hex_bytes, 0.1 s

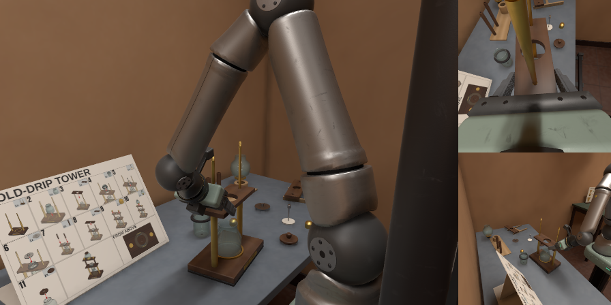R -34 361 778, 34 66 67, 89 0 -45, 81. Base. Camera 550, 0 27 96, 100 0 0

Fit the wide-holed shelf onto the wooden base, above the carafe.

8008008008008008001CD800800800
